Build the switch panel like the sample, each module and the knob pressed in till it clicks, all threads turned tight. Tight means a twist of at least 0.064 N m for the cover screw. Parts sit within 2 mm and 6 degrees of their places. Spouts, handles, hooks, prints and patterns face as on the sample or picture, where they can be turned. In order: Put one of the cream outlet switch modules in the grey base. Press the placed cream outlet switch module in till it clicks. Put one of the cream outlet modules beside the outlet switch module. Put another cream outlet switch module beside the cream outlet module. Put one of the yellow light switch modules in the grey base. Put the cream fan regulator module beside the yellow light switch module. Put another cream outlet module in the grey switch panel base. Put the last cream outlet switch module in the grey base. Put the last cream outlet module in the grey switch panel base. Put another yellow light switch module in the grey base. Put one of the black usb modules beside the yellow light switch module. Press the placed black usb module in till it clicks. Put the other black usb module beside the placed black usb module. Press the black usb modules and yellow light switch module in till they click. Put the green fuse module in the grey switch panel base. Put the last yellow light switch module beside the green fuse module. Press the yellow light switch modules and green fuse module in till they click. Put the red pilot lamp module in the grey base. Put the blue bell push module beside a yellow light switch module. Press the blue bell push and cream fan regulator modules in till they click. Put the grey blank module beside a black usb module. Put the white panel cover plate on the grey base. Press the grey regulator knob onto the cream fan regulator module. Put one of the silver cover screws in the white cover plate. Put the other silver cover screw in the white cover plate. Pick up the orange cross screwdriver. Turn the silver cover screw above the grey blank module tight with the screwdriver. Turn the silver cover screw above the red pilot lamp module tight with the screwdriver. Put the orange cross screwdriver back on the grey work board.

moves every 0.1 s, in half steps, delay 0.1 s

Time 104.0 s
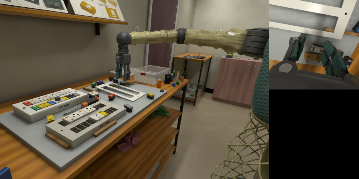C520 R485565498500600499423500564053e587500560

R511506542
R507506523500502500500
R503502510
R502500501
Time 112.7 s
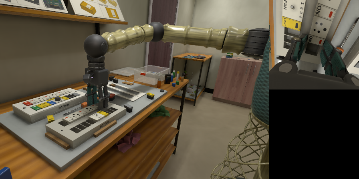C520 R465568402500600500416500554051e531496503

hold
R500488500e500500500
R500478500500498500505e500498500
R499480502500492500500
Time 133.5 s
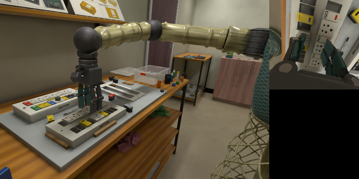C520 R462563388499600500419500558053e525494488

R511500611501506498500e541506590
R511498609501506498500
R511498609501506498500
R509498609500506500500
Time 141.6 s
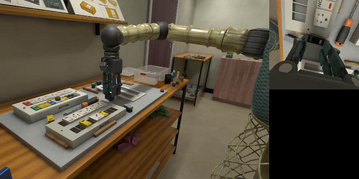C520 R478560416500600500420500559041e541494519

R504500415499492502500
R504500434500494500500e474504453
R502504458498496499500
R500508475498496499500
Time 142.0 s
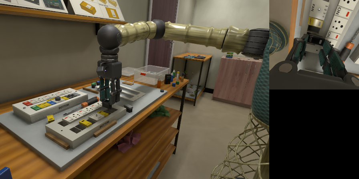C520 R479560397500600500417500555041e532493505

R502506488
hold
hold
hold
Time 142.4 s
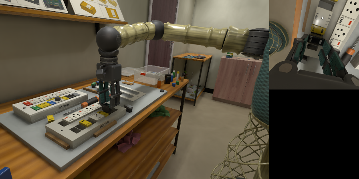C520 R479561394501600500416501553041e531493502

hold
hold
R498502499
R498508499
R499512497
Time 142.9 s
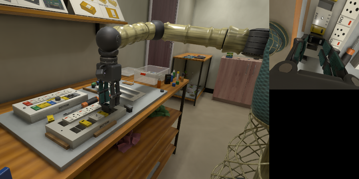C520 R479562394501600500416501554041e531494502

R501512498
R500514500
R502518501
R500514500
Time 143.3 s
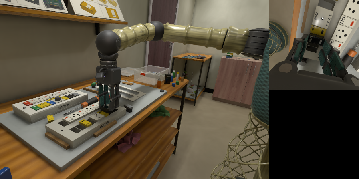C520 R479564394500600500416500553041e531495502

R500514500500500500500
hold
hold
R500512500
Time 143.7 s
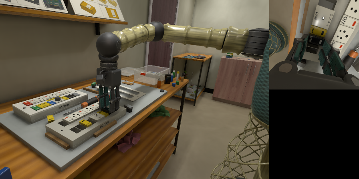C520 R479566394500600499415500553041e531495502

R500522500
R500518500
hold
R500504500
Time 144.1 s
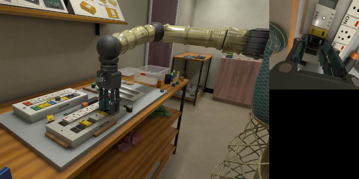C520 R479568394500600499416500553041e531496502

R500498500502500501510
R500498500502500501507
hold
hold
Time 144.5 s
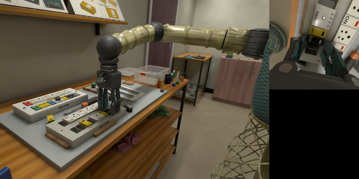C520 R479568394500600500416500554047e531496502

R501494498
R501476498
R501460498
R501470498
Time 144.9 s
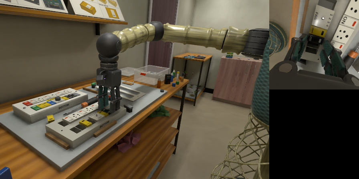C520 R479564394500600500416500553048e531494502

R499490497
R499500497
hold
hold
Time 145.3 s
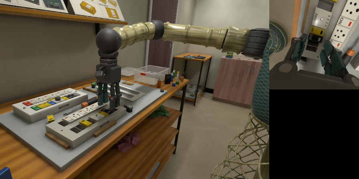C520 R478563393500600500415500553048e531493502

hold
hold
R500500500500500500466
R501500498
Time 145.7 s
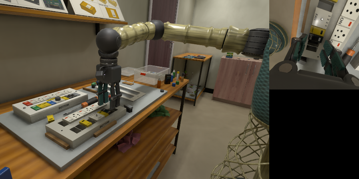C520 R479562393500600500415500553048e531493502

R501500498
hold
hold
hold
R500504500
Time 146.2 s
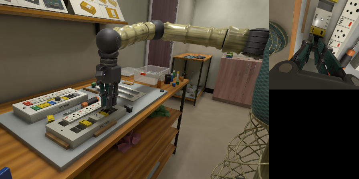C520 R478563393500600500415500553014e531493502

R500514500
R501520498e498518499
R501522498e498520499
R502524501e500510500
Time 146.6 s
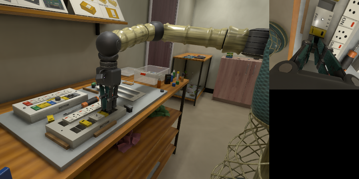C520 R478566393500600500416500553014e531495502

R502524501e500506500
R502526501e499510497
Re497510497
hold
